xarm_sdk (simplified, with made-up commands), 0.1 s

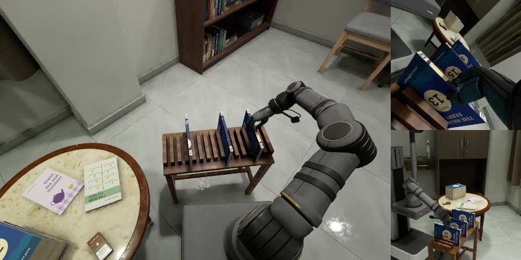R 485 -119 597, -1 8 -100, -8 99 8, 9, tips 13 28 105, 21 49 106, 5 49 106. Base. Camera 14 155 1231, 60 -3 -80, -5 -100 0
arm.set_servo_cartesian([485.2, -119.2, 596.9, 175.2, 0.1, -175.4])
arm.set_gripper_position(91)
arm.move_thumb(12.6, 28.0, 105.1)
arm.move_index(20.7, 49.3, 105.6)
arm.move_middle(5.2, 49.2, 106.0)
base.move(0.0, 0.0, 0.0)

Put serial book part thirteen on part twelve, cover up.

arm.set_servo_cartesian([485.2, -118.4, 596.5, 175.7, 0.0, -175.9])
arm.set_gripper_position(0)
arm.move_thumb(13.6, 38.0, 102.1)
arm.move_index(19.7, 46.3, 104.6)
arm.move_middle(5.2, 45.2, 104.0)
base.move(-0.1, -0.1, 0.0)
